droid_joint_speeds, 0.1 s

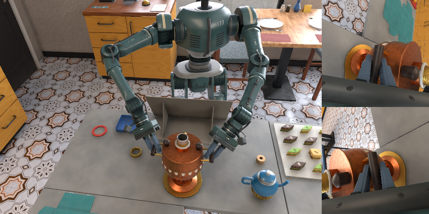R joints 85 59 -107 84 -83 22 46, 620 -311 201, 65 36 -67, -22 -76 -61, 21. L joints 77 -5 -94 29 119 -37 -169, 679 -100 198, 37 -65 -66, -22 -76 62, 18. Torso joints 454. Base. Camera 1317 -303 1024, -76 3 -64, 8 100 -5

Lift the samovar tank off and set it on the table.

[0.00, 0.00, 0.00, 0.00, 0.00, 0.00, 0.00, 1.00, 0.00, -0.01, 0.01, -0.02, 0.00, -0.01, -0.01, 1.00, 0.001, 0.000, 0.000, 0.00]
